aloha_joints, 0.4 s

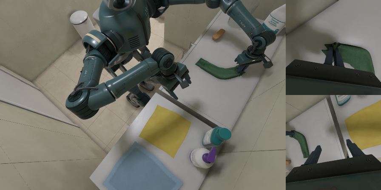R joints 116 47 -98 118 -89 76 -100, 460 -138 306, 41 15 -90, -9 -98 -20, 82. L joints 100 20 -118 47 -65 74 -19, 638 212 163, 7 -5 -100, -66 -75 -1, 7. Torso joints 258. Base. Camera 543 -416 878, -33 25 -91, 78 61 -12
[1.743, 0.350, -2.068, 0.826, -1.126, 1.291, -0.329, 0.06, 2.017, 0.823, -1.702, 2.052, -1.558, 1.323, -1.754, 0.74, 0.258, 0.000, 0.000, 0.000]

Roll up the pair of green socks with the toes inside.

[1.767, 0.360, -2.081, 0.863, -1.118, 1.295, -0.310, 0.05, 2.009, 0.826, -1.694, 2.054, -1.561, 1.305, -1.625, 0.74, 0.258, 0.000, 0.000, 0.000]
